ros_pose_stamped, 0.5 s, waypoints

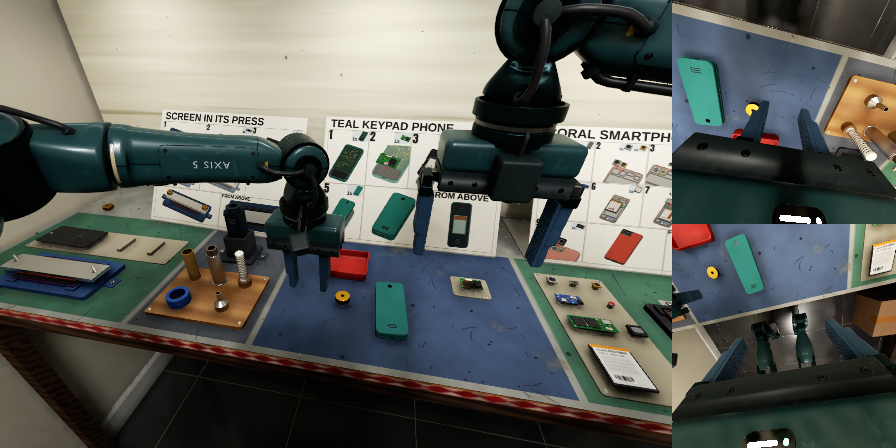R 407 -89 227, 0 0 -100, 0 -100 0, 110. L 482 127 79, 0 0 -100, 3 100 0, 42. Base. Camera 118 16 418, 84 15 -52, 18 -98 0
right_pose: {position: {x: 0.4070, y: -0.0886, z: 0.2271}, orientation: {x: 1.000, y: 0.000, z: 0.000, w: 0.000}}
right_gripper: {position: 0.1100}
left_pose: {position: {x: 0.4818, y: 0.1275, z: 0.0785}, orientation: {x: -0.014, y: -1.000, z: 0.001, w: 0.002}}
left_gripper: {position: 0.0417}
base: {forward: 0.0000, left: 0.0000, turn_left: 0.000}

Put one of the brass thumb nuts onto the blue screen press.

right_pose: {position: {x: 0.4070, y: -0.0886, z: 0.2266}, orientation: {x: 1.000, y: 0.000, z: 0.000, w: 0.000}}
left_pose: {position: {x: 0.4889, y: 0.0797, z: 0.0549}, orientation: {x: -0.091, y: -0.996, z: 0.001, w: -0.002}}
